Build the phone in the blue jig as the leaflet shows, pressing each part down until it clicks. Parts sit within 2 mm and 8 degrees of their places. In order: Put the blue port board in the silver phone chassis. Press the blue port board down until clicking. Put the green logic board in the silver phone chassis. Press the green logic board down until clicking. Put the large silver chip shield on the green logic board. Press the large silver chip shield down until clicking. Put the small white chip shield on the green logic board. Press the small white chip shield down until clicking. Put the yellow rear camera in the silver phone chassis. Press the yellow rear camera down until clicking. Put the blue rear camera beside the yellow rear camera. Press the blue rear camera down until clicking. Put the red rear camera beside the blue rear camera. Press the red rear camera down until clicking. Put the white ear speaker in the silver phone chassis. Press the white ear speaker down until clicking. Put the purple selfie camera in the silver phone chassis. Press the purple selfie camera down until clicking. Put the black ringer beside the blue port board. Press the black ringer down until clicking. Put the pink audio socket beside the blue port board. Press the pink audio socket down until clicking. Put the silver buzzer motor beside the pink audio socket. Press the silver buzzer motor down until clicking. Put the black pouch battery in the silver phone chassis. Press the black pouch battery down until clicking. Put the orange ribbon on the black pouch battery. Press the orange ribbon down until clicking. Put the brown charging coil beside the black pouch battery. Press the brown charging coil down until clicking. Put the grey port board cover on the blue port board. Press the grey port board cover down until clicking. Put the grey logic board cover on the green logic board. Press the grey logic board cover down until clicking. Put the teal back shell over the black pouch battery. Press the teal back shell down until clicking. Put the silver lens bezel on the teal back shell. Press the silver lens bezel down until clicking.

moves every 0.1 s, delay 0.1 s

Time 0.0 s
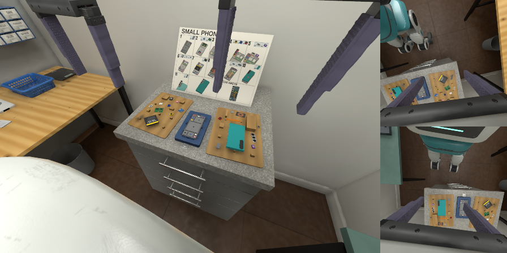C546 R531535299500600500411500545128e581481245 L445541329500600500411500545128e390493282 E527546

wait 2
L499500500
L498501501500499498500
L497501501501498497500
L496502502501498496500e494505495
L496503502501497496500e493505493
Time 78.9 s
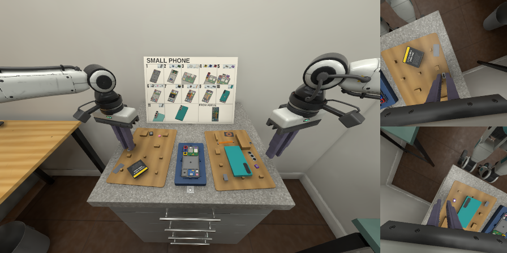C540 R570591320500600500405500469018e623517266 L443601336500600500403500525014e394521280 E500540

L500504500
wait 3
L500500500500500500494
hold
hold
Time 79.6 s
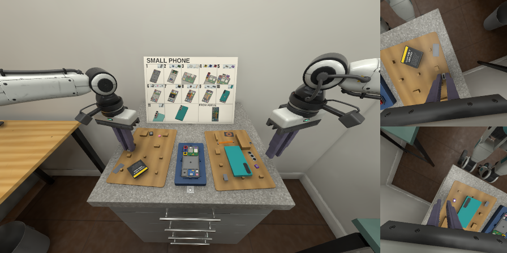C540 R570591320500600500405500469018e623517266 L443603336500600500403500525014e394522281 E500540

hold
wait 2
L500499500
L500498500
L501491500500501500500
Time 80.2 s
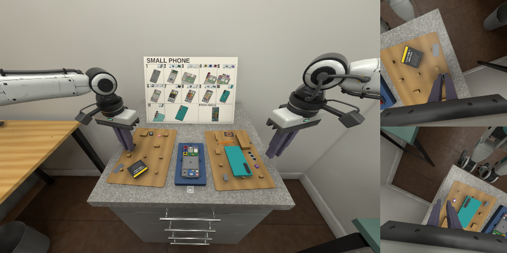C540 R570591320500600500405500469018e623517266 L443603336500600500403500525009e394522281 E500540

L502479500500503500500
L515475500500511500500
L536480500500523500500e522489513
L551489499499531500500e532491519
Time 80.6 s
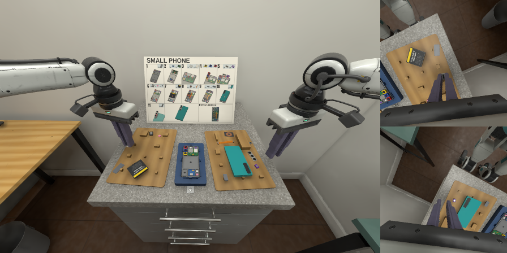C540 R570591320500600500405500469018e623517266 L446595336500600500405500533009e396519281 E500540

L558496499500536500500
L559500499500539500500
L559500499500540500500
L559500499500539500500e545502516
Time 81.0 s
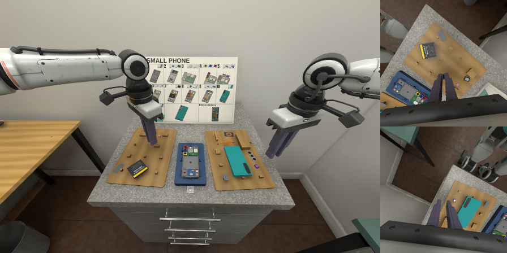C540 R570591320500600500405500469018e623517266 L470592336500600500436500577009e412518290 E500540

L559500499500537499500e547502513
L552503499500532499500e543505510
L542507500500525499500
L527509500501516499500
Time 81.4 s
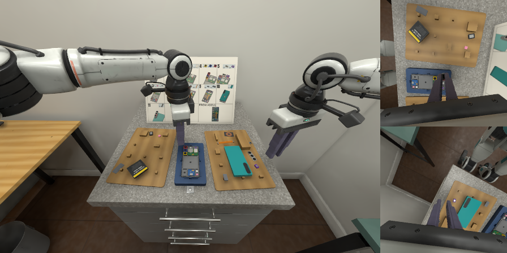C540 R570591320500600500405500469018e623517266 L495593335499600499486501599009e432519297 E500540

L511510500501507500500
L502507500
hold
hold
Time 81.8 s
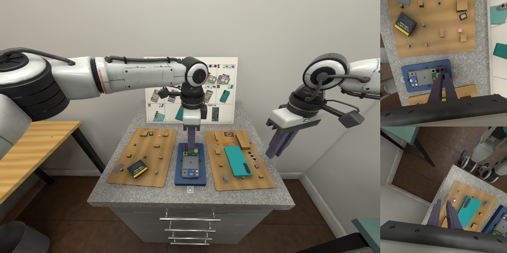C540 R570591320500600500405500469018e623517266 L503597335499600500502500600009e439522298 E500540

hold
L499501501500500499500
L499503501
L500504500
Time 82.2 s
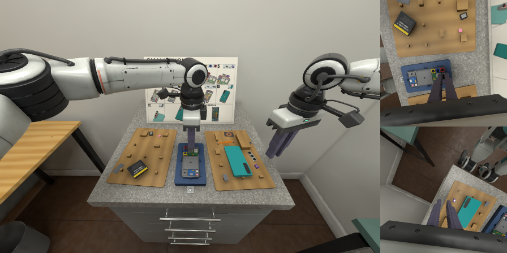C540 R570591320500600500405500469018e623517266 L503597335500600500501500600009e438523298 E500540

L500504500
L500503500
L500502500
L500502500
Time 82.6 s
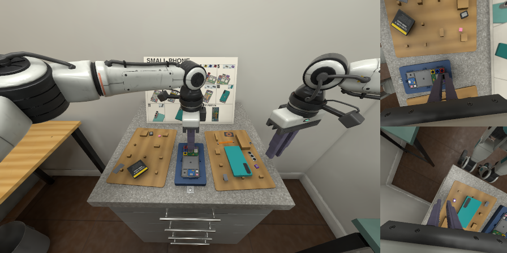C540 R570591320500600500405500469018e623517266 L503598335500600500501500600009e438524298 E500540

L500501500
hold
hold
L500501500500500500505
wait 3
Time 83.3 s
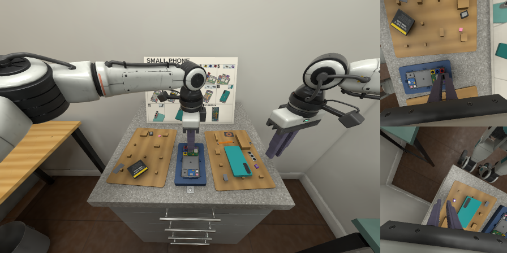C540 R570591320500600500405500469018e623517266 L503599335500600500501500600009e438524298 E500540

hold
hold
L500499501
L500497501
L500497503
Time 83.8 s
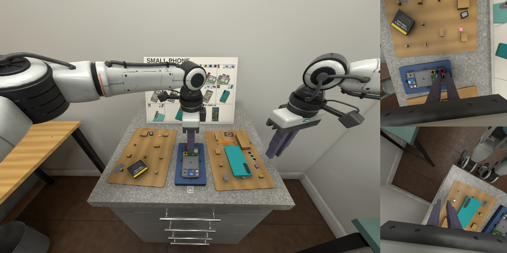C540 R570591320500600500405500469018e623517266 L503598335500600500501500600014e438524298 E500540

L500498507
L500501508
L500502505
L501505502
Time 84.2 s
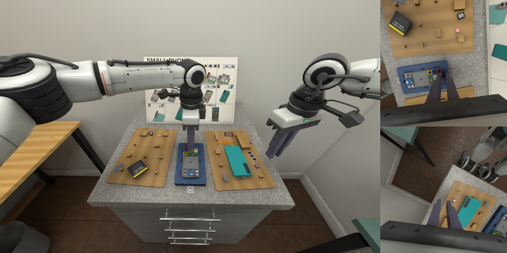C540 R570591320500600500405500469018e623517266 L502598338500600500501500600014e439524298 E500540

L501509500
L500513500
L500517500
L500518500500500500500
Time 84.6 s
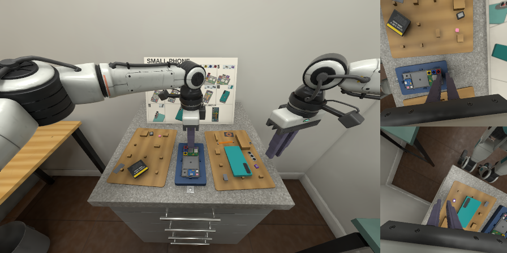C540 R570591320500600501405500469018e623518267 L503599339500600500501500600015e440525299 E500540

hold
L500514500
L500507500
L500501500e499496499
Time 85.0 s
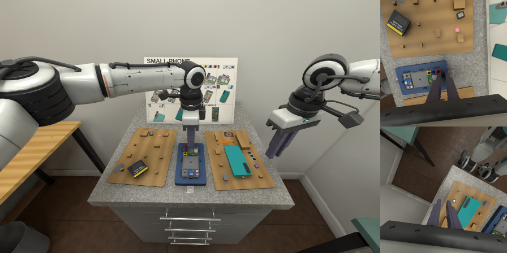C540 R570591320500600500405500469018e623518267 L503599339500600500501500600014e439525299 E500540

L500497500
L501496500
hold
L500499500
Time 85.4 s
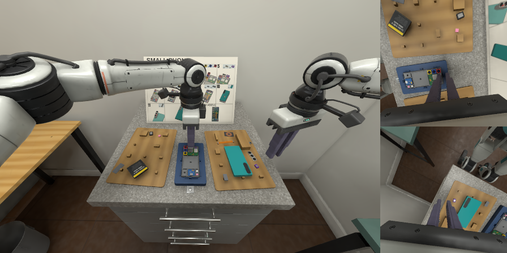C540 R570591320500600500405500469018e623517266 L503598338500600500501500600014e439524298 E500540

hold
hold
R497502500500500500497 L483493502500499500500
R493503500 L465486504500497500500
R490504500 L451487506500495500500e461491493
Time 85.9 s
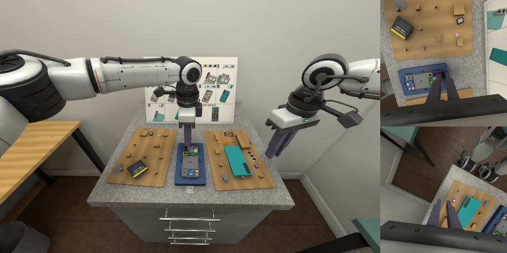C540 R569591320500600500405500469018e622517267 L497595339500600500500500600014e436523298 E500540

R489504500 L443493505500493500500e456493490
R488505500 L440497506500492500500e454497487
R488505499 L439498506500492500500e457500485
R489505499 L439498506499492501500e462501484
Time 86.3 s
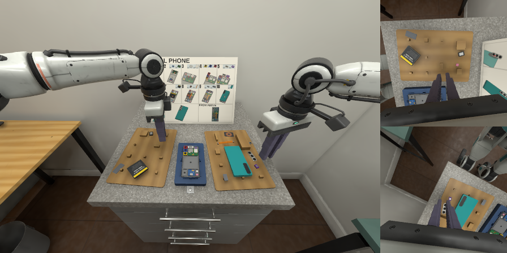C540 R564593320500600500405500469015e620517270 L472593341501600501489499599014e417520293 E500540

R490504500 L439498506499492501500e465502483
R492503501 L441498506500493501500e468502482
R494503500 L445498505500494500500e473501483
R495502500 L458497504500496500500
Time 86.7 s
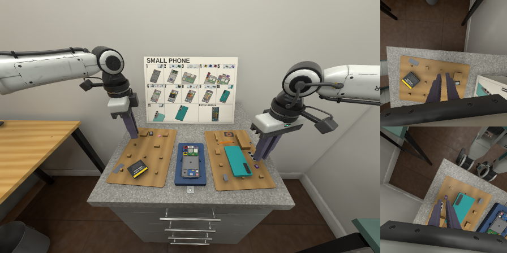C540 R560595320500600500405500469015e618517272 L446591344500600501478500598014e401521285 E500540

R496502500499499500500 L472497503500497501500
L487499502
R500501500500500500500 L496500501
R500500500
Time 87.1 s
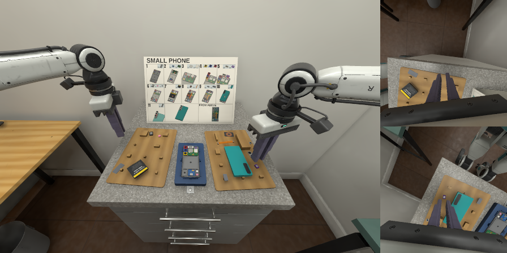C540 R559596320500600499405500468015e617517273 L435591345500600500474500597014e395521281 E500540

hold
R500501499
R502506494
R503511490500499500500
R502513492
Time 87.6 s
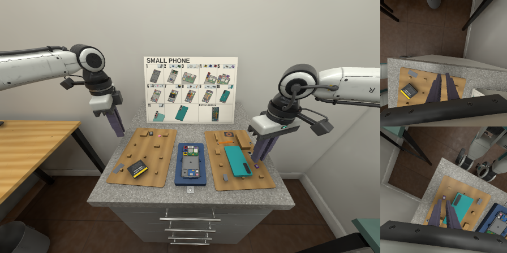C540 R559597319500600500405500469015e618517273 L435591345500600500474500597014e395521281 E500540

R501512497
R500510500
R500507501
R500504500
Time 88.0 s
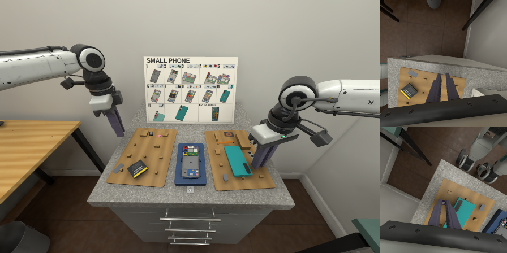C540 R560602316500600500405500468015e619520273 L435591345500600500474499597014e395521281 E500540

R500501500
hold
hold
R500500500500500500494
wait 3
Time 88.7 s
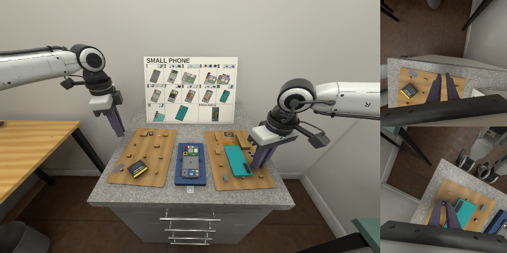C540 R560603317500600500405500468015e619520273 L435591345500600500474499597014e395521281 E500540

hold
hold
R500499500
R500498500
R499491500500502500500
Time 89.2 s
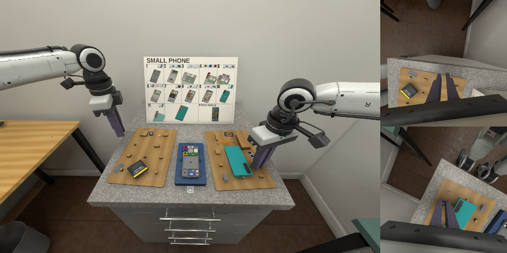C540 R560603317500600500405500468010e619520273 L435591345500600500474499597014e395521281 E500540

R498480501500504500500e499489497
R489476505500514500500e491485504
R472480510500529500500e477485517
R461488514500539500500e467485524 L500501500
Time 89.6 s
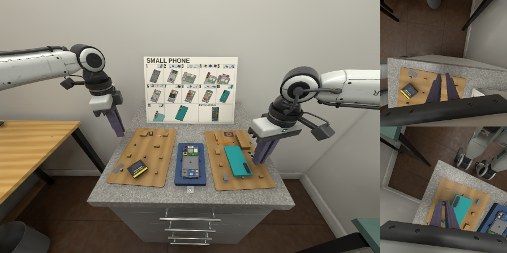C540 R558596318500600500402500478010e617516273 L435591345500600500474499597014e395521281 E500540

R459495515500542500500e464487524
R460499514500543500500e464490522
R461500514500543500500e464492519
R461500514501543501500e464493516
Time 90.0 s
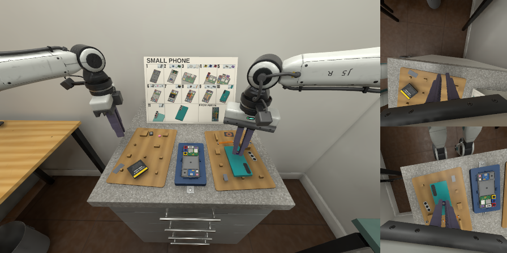C540 R540592324501600500408501539010e601510284 L435591345500600500474499597014e395522281 E500540

R462500514501543501500e463494514
R461500514501543500500e460495513
R459501515501543500500e457497512
R461503514500539501500e459500510 L500500500
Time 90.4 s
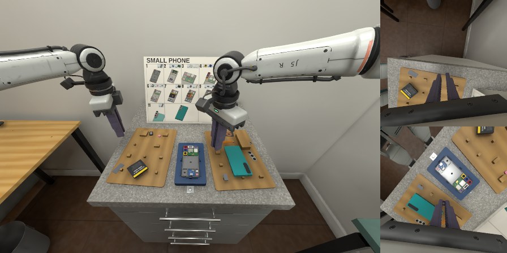C540 R523592330501600500452501588010e583507290 L435591345500600500474499597014e395521281 E500540

R467507512500532501500
R478510508501522500500
R490509504501510500500
R498506501
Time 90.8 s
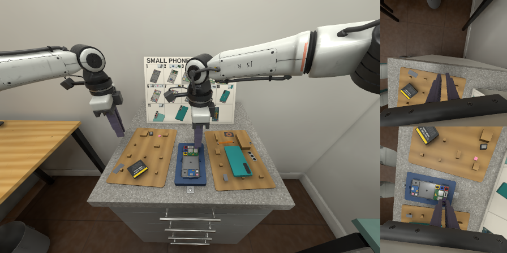C540 R508595335501600499499501600010e568509294 L435591345500600500474499597014e395521281 E500540

hold
hold
R500500500
hold
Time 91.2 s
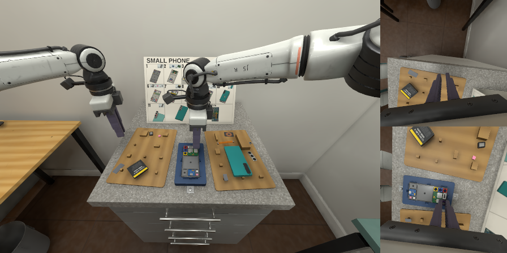C540 R508597335501600500501500600010e567510294 L435591345500600500474499597014e395521281 E500540

R500501500500500501500
R499503500
R499504500
R500504500
R500503500
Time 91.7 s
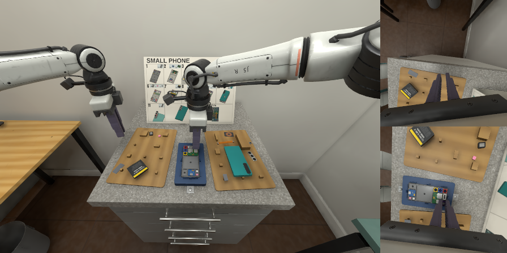C540 R507598335500600500501500600010e567510294 L435591345500600500474499597014e395522281 E500540

R500503501
hold
hold
R500500500500500500505
